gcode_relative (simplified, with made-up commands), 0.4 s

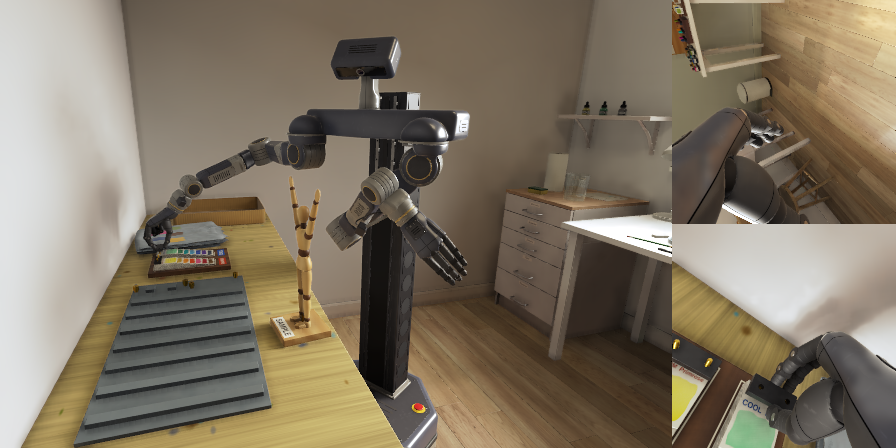R 402 -623 64, 5 2 -100, 83 -55 3, 17, tips 15 31 124, 24 63 125, 6 63 125, -10 43 56, -22 42 51. L 199 341 186, -70 29 -65, -58 -76 29, 96, tips 15 12 123, 21 -106 124, 4 -106 125, -13 -107 122, -28 -104 102. Base. Camera 1054 718 533, -74 -61 -27, -64 77 1

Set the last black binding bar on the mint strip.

T1 G91 G1 X0.2 Y-0.2 Z-6.4 A0.0 B0.0 C0.0 S2.3
